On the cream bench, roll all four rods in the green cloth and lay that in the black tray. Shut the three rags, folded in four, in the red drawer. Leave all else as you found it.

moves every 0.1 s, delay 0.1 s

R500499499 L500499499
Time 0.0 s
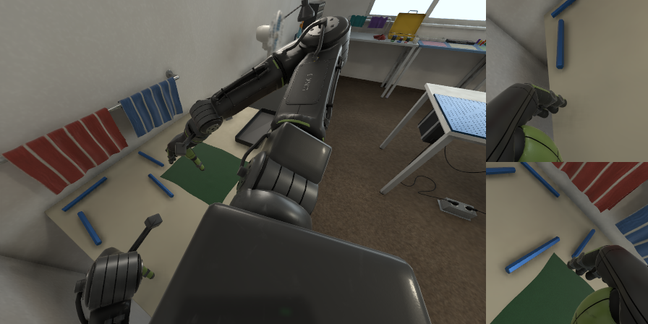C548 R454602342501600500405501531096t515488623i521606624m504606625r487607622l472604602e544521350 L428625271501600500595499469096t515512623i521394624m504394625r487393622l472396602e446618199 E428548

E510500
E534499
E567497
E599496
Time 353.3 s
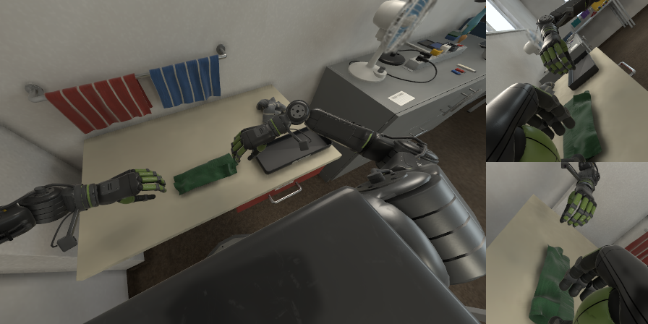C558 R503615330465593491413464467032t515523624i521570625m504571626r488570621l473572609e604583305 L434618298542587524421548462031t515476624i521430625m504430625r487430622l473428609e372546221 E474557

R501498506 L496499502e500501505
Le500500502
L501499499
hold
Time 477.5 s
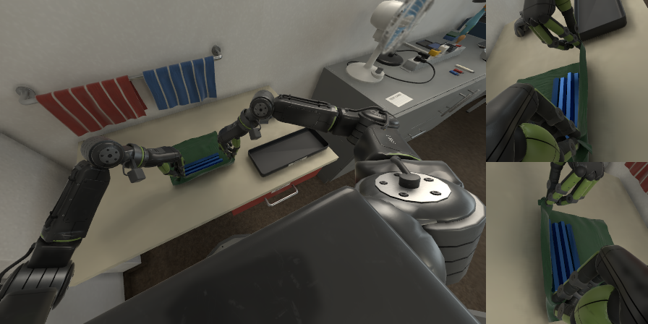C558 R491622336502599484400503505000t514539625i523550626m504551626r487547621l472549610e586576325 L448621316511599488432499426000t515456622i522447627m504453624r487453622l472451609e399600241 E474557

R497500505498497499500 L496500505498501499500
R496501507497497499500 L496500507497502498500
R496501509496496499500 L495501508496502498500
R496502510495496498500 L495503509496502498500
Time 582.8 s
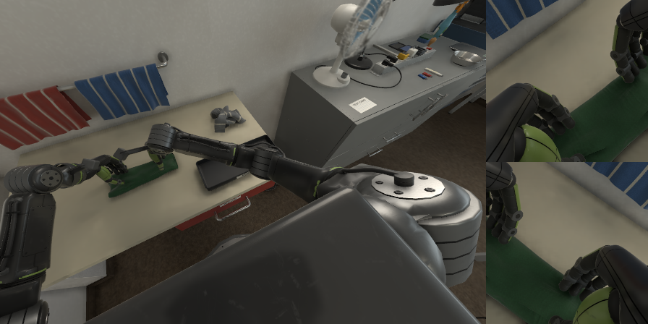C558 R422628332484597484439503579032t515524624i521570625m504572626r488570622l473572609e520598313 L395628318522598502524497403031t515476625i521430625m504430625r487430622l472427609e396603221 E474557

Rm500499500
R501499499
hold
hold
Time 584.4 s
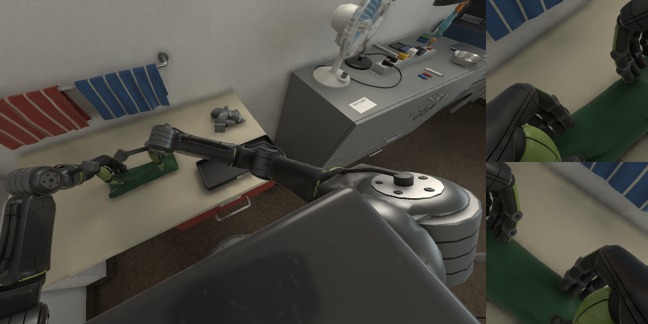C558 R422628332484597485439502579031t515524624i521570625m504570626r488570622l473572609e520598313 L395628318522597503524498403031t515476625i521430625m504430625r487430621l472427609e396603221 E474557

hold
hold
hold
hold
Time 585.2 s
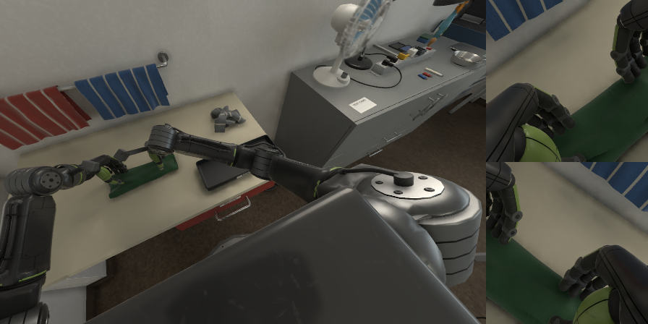C558 R422628332484597485439502579031t515524624i521570625m504570626r488570622l473572609e520598313 L395628318522597503524498403031t515476625i521430625m504430625r487430621l472427609e396603221 E474557

Rt500494500i500506500m500506500r500506500l499506500 Lt500506500i500494500m500495500r500494500l500494500
R501500500501500501500 L501499499501500500500
R501500499502501502500 L501500499502499501500
R501501498503501502500 L500501498503499501500
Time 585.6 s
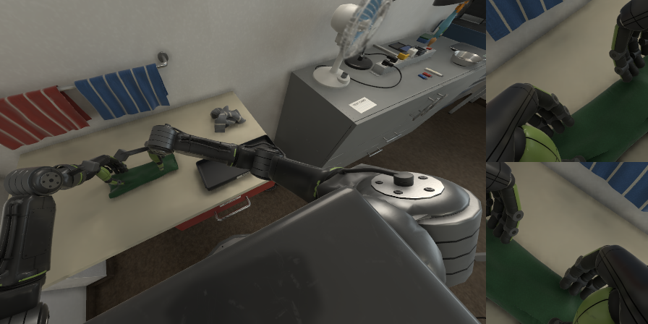C558 R422628332483597485439501579039t515520624i521574625m504574626r488575622l472577609e520599313 L395628318522597504524498403039t515480625i521426625m504426625r487425621l472423610e396603220 E474557

R501503497503501502500e503502500 L500503498504499501500
R500505498503501502500 L500504498504499501500
R500507499502500502500 L501507498503500501500
R501508499501500501500 L501508499
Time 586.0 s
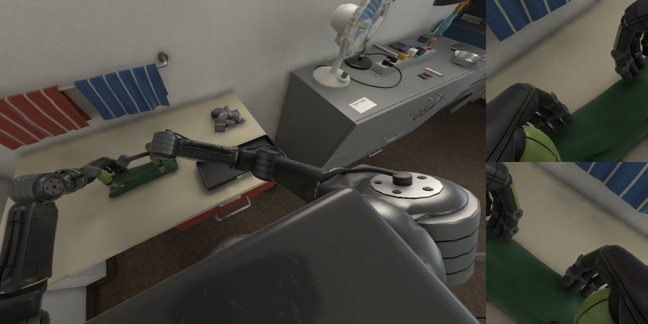C558 R421630331480597490440496580043t515518624i521576625m504576626r488576622l472578609e522600313 L394630317521597509526504403043t515482625i521424625m504425625r487424621l472422610e397605217 E474557

R502506500 L501507500
R502505500 L501503500
R502505500 L501502500
Rm499502501 L501502500m500499500
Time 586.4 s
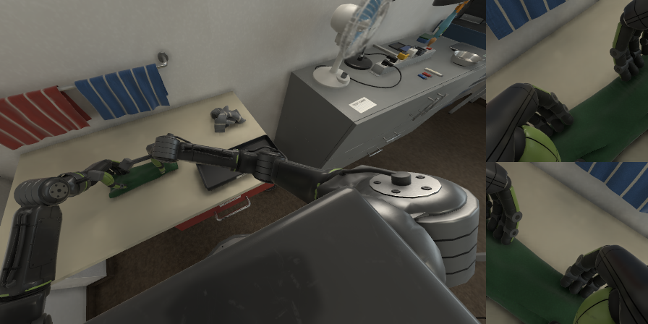C558 R421632332478597492440494580042t515518624i521576625m505574625r488576622l472578609e522601312 L394632318520597511525506403043t515482625i521424625m504425625r487424621l472422610e398606216 E474557

hold
hold
Rm499503502
Rt500505500i500495500m499498502r500495500l500495500 Lt500495500i500505500m500504501r500504500l500504500
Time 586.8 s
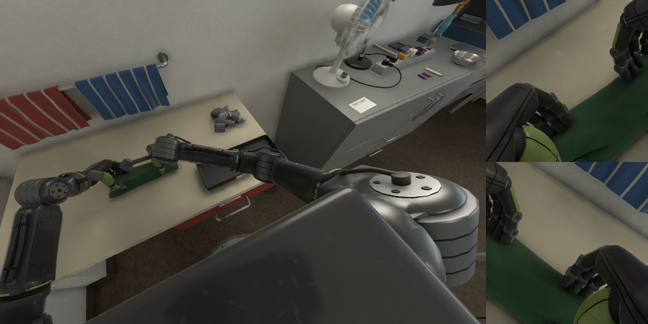C558 R421632332478597492440493580042t515518624i521576625m504574624r488576622l472578609e522601312 L394632318520597511525506403043t515482624i521424625m504425625r487424621l472422610e398606216 E474557

Rm500497501
Rt500505500i500495500m500496501r500495500l500495500 L502502499500499500500t500495500i500505500m500504500r500504500
R502505499499500500500t500504500i500495500m500496501r500495500l500495500 Lt500501500i500505500m500505500r500504500l500504500
Rt500499500i500495500r500495500l500495500 L501503499500500500500i500505500m500505500r500504500l500504500
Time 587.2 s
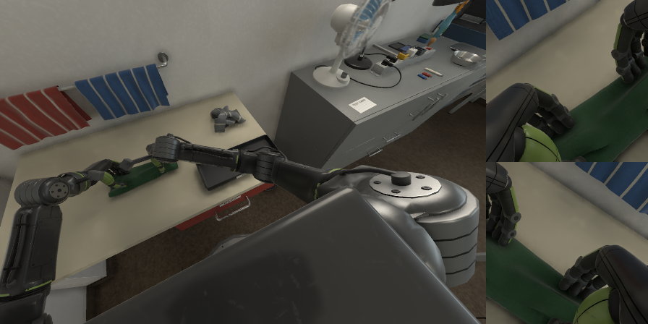C558 R421632332478597492440493580035t515521624i521571625m504571625r488572622l472573609e522601312 L394632318520597512526506404036t515479625i521429625m504428625r487427621l472425610e398606216 E474557

Ri500495500m500496501r500495500l500495500 Li500505500r500504500l500505500
R502505500500501499500i500495500m500496500r500495500l500495500 L501503499500500500500i500505500m500504501r500504500l500505500
Rt500501500i500495500m500496501r499495500l500495500 L502503499500500500500i500505500m500504501r500504500l500506500
R502505499500500500500i500495500m500497501r499495500l500494500 L502503499500500500500t499499500i500505500m500504501r500504500l500506500
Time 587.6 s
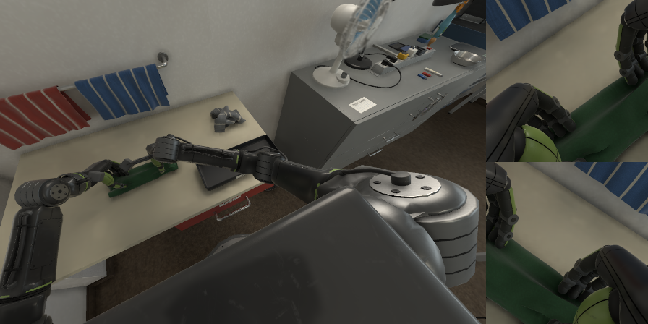C558 R421632332478597493440492580031t515520625i521565625m504566624r488566622l472568609e522601312 L394632318519597513526507404033t516482625i521435625m504433625r487432621l472431610e398606216 E474557

Ri500495500m500497501r500495500l500494500 Li500505500m500505500r500504500l501506500
Ri500495500m500496501r500495500l500494500 L501503499500500500500i500505500m500505500r500504501l501506500
R502505500500500500500i500495500m500496501r500495500l500494500 Li500505500m500505500r500504500l500506500
Ri500494500m500495500r500495500l500494500 L501503500500500500500i500505500m500504500r500505500l500506500
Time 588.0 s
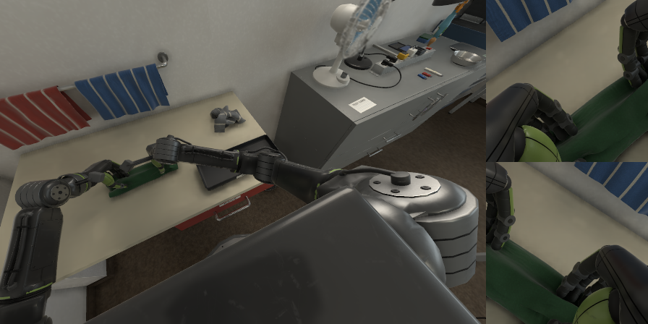C558 R421632332477597493440492580026t516520625i521559626m504562625r487560622l472560609e522601312 L394632318519597514526508404028t516482625i521441625m504438625r487437621l473438610e398606215 E474557

Ri500494500m499500500r500495500l500494500 Li500506500m500505500r500505500l500506500
R502506500500500500500i500494500r500494500l501494500 L501503499500500500500i500506500m500505500r500505500l500506500
Ri500493499r500494500l501494500 Li500506499r500505500l500506500
R503505500t499505499r500496500l500498500 L502504499500500500500i500506498m500505500r500505500l500506499
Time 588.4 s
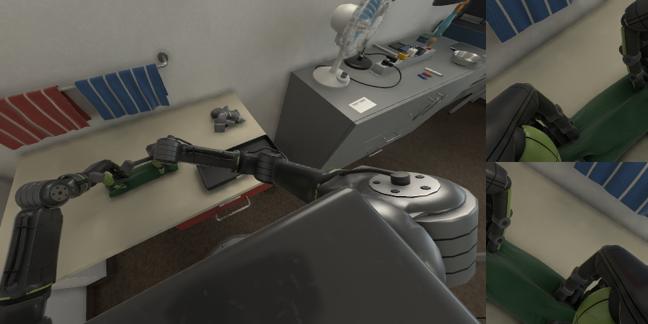C558 R420632332476597494440490580023t516519625i521554626m504561625r487554622l472553609e523602312 L394632318519597514526509404023t516482625i521447626m504443625r487443622l472445610e398606215 E474557

Rt500513498i500494498m500498500l500501500 L501504499501500500500r500505500
R502505500501501500500r500498499l500502500 L501504499m500504501r500505500
Rl500501500 Li500501500m500504500r500505500
R502506500500500499500i500497499m500496500l500499500 Lm500505500r500504500
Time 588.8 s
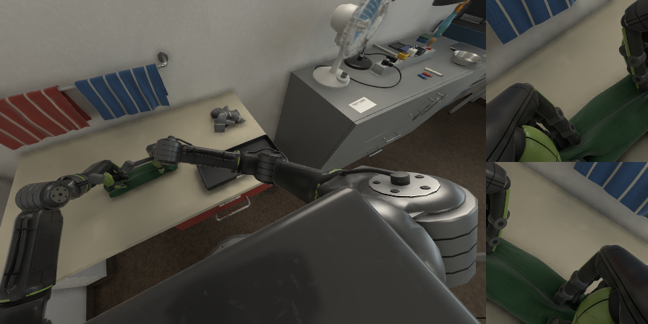C558 R420632332476597495440489580018t516522624i521549625m504561625r487551622l473552610e523602312 L394632318519597516526511404017t515482625i521453624m504448625r487449622l472451609e398607214 E474557

R502506501t499511498m500496499r500499500 Lt500487498i500499500m500501499
Ri499496499m500495499r500498500l500498500 Lt502472494i499507497m500504498
Lt503461488i498513494m500507496
Rt499511499i499496499m500495499r500498500l500498500 Lt504462486i498515493m500509496
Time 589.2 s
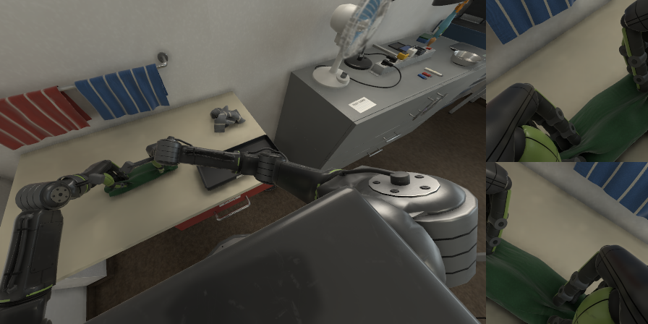C558 R420632332476597495440489579016t517524624i521548625m504561626r487549622l473551610e523602312 L394632318519597515526510404008t515475624i521454624m504451624r487453621l472451609e398607214 E474557

Rt499512498i500497499m500495499 Li498516492m501509496
Rt499514498i500497499m501494499 Lt503468486i497517491m502510496
Rt500515496i500496498 Lt503466485
Rt500517496i500495498m501493498 Lm500510495
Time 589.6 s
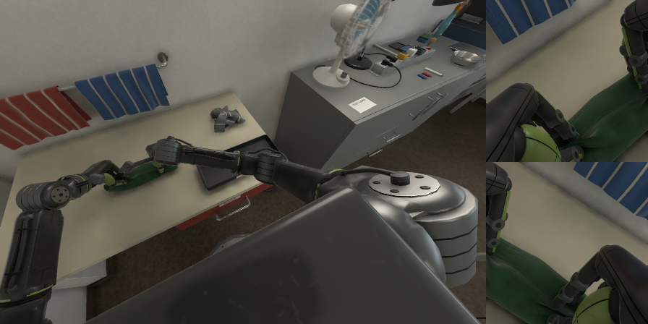C558 R420632332476597495440489579013t517525625i521545624m504560626r487548622l473549610e523602312 L394632318519597516526511404000t516468623i521453624m505453625r488453621l472451609e398607214 E474557

Rt500515496m500494498
Ri499495498
Rt499515496i498494498m500495499 Li498519490
Rt499516495i498494497m500496499
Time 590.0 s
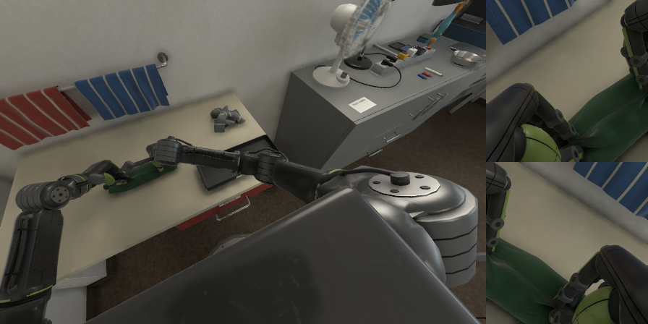C558 R421632332476597495440489579004t517531624i521545624m504555624r487547622l473549610e523602312 L394632318519597516526511404000t516467624i521453624m504453625r488453621l472451609e398607214 E474557

Rt500517495i499492497m500496499
Rt500518494
Rt501519494i500490496
Rt500521493m500496498
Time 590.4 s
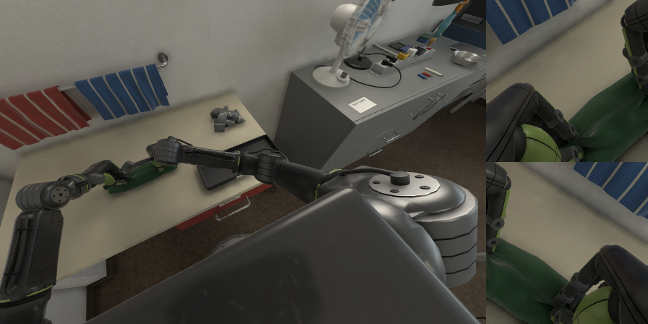C558 R421632332476597495440489579002t517532624i521545624m504552624r487547622l473549610e523602312 L394632318519597516526511404000t516467624i521453624m504453625r488453621l472451609e398607214 E474557

Rt500522492i498491495m500495498
Rt499523492 L500503499
R501505500t499524491
R502504500t500525491i495490496m501495498
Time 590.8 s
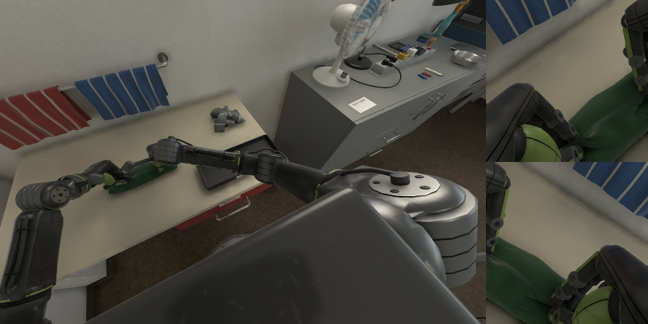C558 R421632332476597495440489579001t518532624i525545624m504552624r487547622l473549610e523602312 L394632318519597516526511404000t516467624i521453624m503453625r488453621l472451609e398607214 E474557

R502504500t500526490m501494498
Rt501526489i496487494 L501502499e504502501
R502503500t502523490i501486493m500494497
Rt502524489m500493497
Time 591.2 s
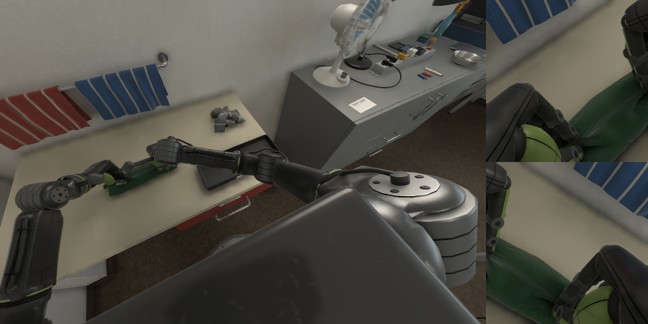C558 R421632332476597495440489579000t516537623i518545624m505551625r487548622l473549610e523602312 L394632318519597516526511404000t516467624i521453624m503453625r487453621l472451609e399607214 E474557

R502503500t502525489i499485493 L501501499
R502502500t502526488i498484492m500493496
Ri498483491
Rt503528487i497483491m500492496
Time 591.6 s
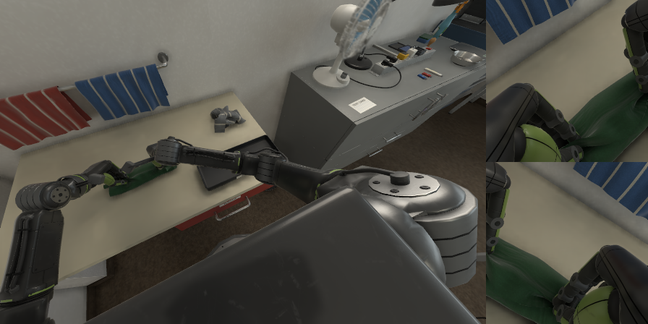C558 R421632331476597495440489579000t516539623i521546624m504550624r487547622l473549610e523602312 L394632318519597516526511404000t516467624i521453624m503453625r487453621l472451609e399607214 E474557

Rt504527486i497483491 L501501499
hold
Rt505526487
hold
hold
Rt505527486m501496498
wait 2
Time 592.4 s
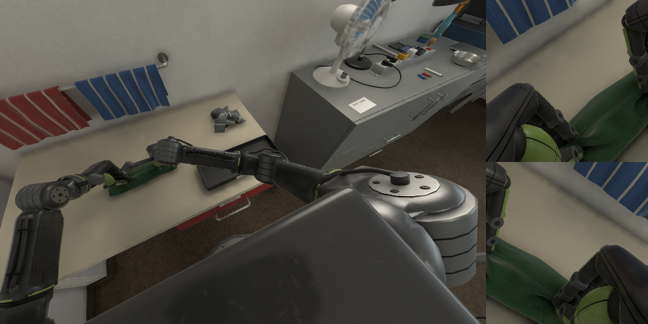C558 R421632331476597495440490579000t514541622i521547624m504546622r487548622l473549610e523602312 L394632318519597516526511404000t516467624i521453624m503453625r487453621l472451609e399607214 E474557

hold
L501500499
R502501499 L501499499499500500500
R502499499499500499500 L501498499
R502498499 L502497499499500500500
R501496499499500500500 L502495499498500500500
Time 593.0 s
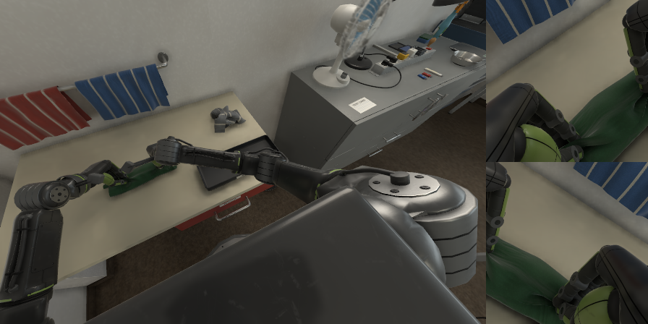C558 R421632331477597494440490579000t514542622i521547624m504546622r487548622l473549610e523602312 L394632317519597515526510404000t516467624i521453625m503453625r487453621l472451609e399607214 E474557

R501495499498500499500 L501494499t502473490i498515493m501508496
R501494500t505523489i497483492m501496499 L501494499499500500500t501481494i499511495m501506497
R502495500t504515494i498487494m501498500 L501494499t500484495i499509496m501505498
R502496499t503507498i498491496m501500501 L502495499499500500500t500483495
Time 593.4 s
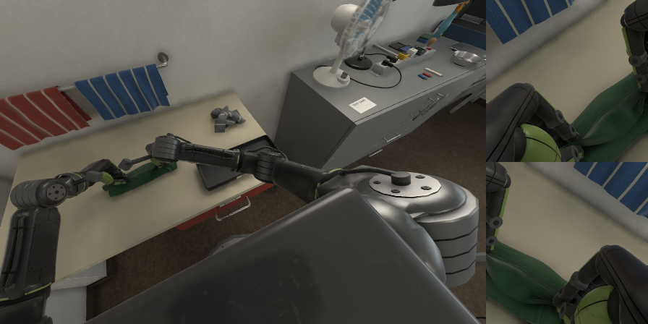C558 R421630331478597492440493580000t514543621i521548625m504546623r487547622l473549610e523601312 L394630317519597513526508404000t517467624i522453624m502453625r487453621l472451609e399606215 E474557

R501497499499500500500 L502496499
R501498499t502510496
hold
hold
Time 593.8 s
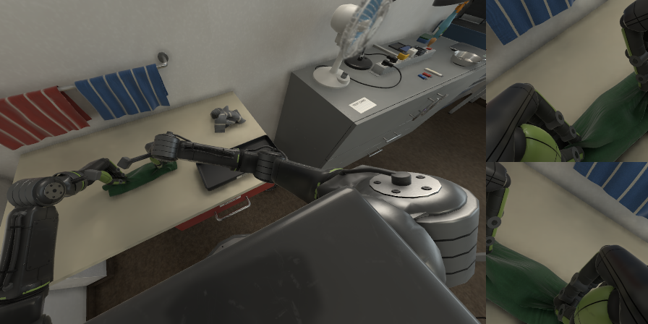C558 R422629331478597491440493580000t514540623i520547624m505546624r487547622l473549610e523601312 L394629317519597512526507404000t516468625i521454624m503453626r487453621l472451609e398606216 E474557

hold
R501498500t503513495i500490496m500499499 L501498500
R501497500t503516494i500488495m500498499 L501497500
R501496499t504519492i499486494m500497498 L501496500
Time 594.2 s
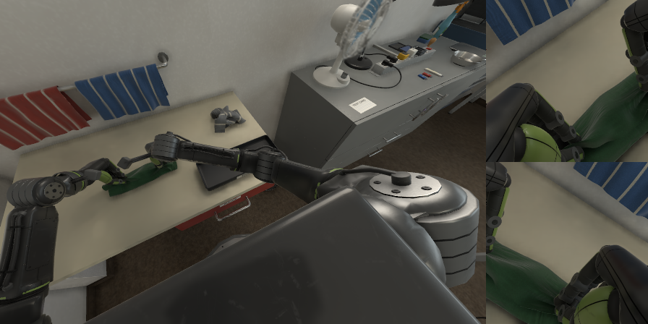C558 R422629331478597492440494580000t514540623i520547624m505546624r487547622l473549610e523601312 L394629317519597512526507404000t516468625i521454624m503453626r487453621l472451609e398606216 E474557

R501495499t504522490i498485493m500496498 L501495499
R501494499t505524488i497483492m500495497 L501494499
R501493499t505526486i496482491m500494497 L501493499
hold
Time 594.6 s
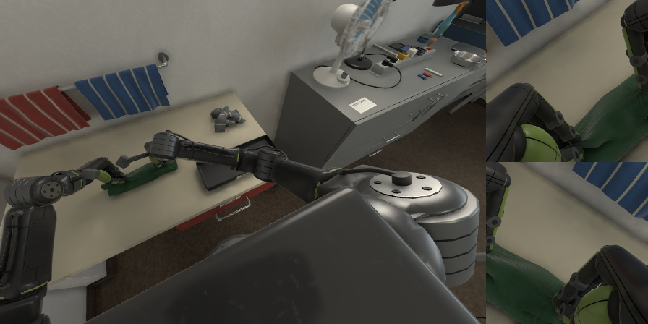C558 R422628331478597492440494580000t514543622i522547624m504546624r487547622l473549610e522600313 L394627317519597512526507404000t516468625i521454624m503453626r487453621l472451609e398605216 E474557

Ri497483492m501495497r500502500l500501500
Rt504517492i499491495m501498498r500504500l500504500
Rt503508496i500496498m501500500
Rt501501499i499500500m499502501
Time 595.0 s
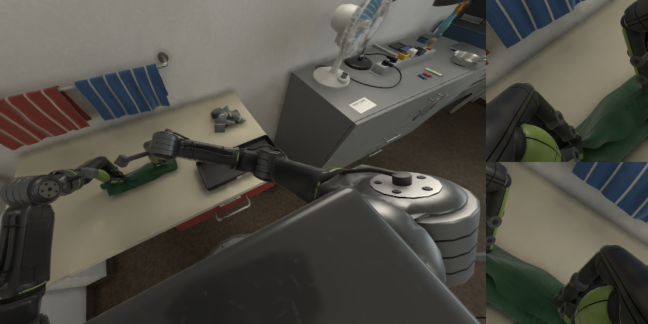C558 R422627331478597492440493580000t513544621i522546624m504547624r487549621l473550609e522600313 L394627317519597512526507404000t516468625i521454624m503453626r487453621l472451609e397605216 E474557

Rt500493502i498506502m499507503r500506502l498506501
Rt499475505i500524505m499527505r499522504l496523502 L501498500500501500500
Rt499456504i501545502m498545503r498543502l497536499 L501498500500503500500
R500498499t500454501i502549500m500541500r500543498l500537496 L501499499500504500500
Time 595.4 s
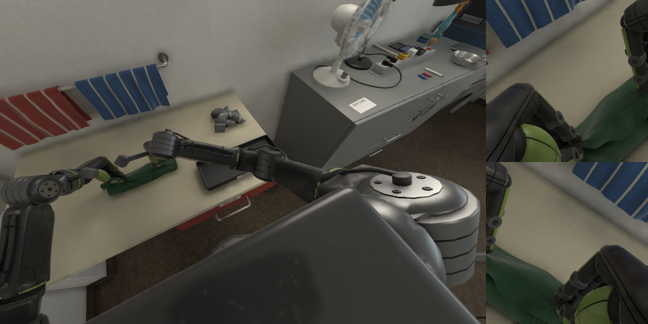C558 R422627331478597492440493580001t513538623i523552626m502556627r487558624l471559611e522600313 L394626317520597512525507403000t516468625i521454624m503453626r487453621l472451609e397605216 E474557

Rt501468498i499533496m501525497r502529496 L501499499500504500500
Ri498517497m502514497r502512497l502512496 L500499499500504500500
Rr501504499l502507497 L501499500500505500500
R500498499t501499500 L501498500500505500500
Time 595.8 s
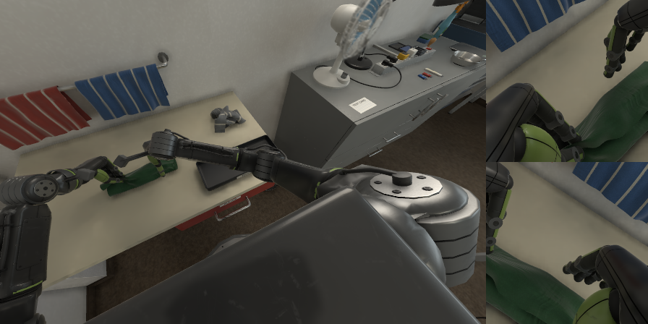C558 R421627330478597492440493580089t514493624i523597627m503597627r487600622l471596607e522600313 L394627316520597511519507402000t516468625i521454624m503453626r487453621l472451609e396604216 E474557

R500498499500501500500 L500498500500505500500
Rt501501501i499500500 L500499499500505500500
R500499500 L501499499500505500500
Rm500499499 L501498499500505500500
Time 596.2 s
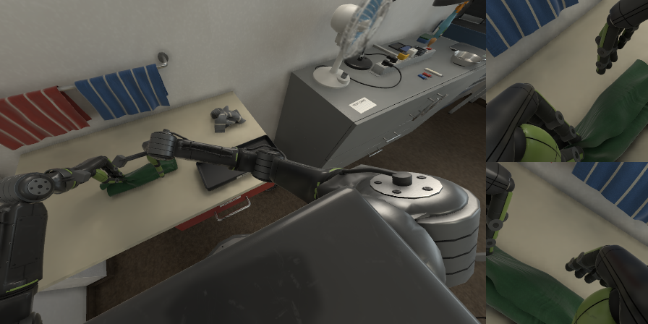C558 R421626330478597492441494580095t515492624i522602626m504602626r487601622l472599605e521600312 L394627316521597509512507401000t516468625i521454624m503453626r487453621l472451609e395603217 E474557

R500498499 L501498500500505500500
L501499500500505501500
R500498499499500500500 L501499499500505500500
L500499499500505500500
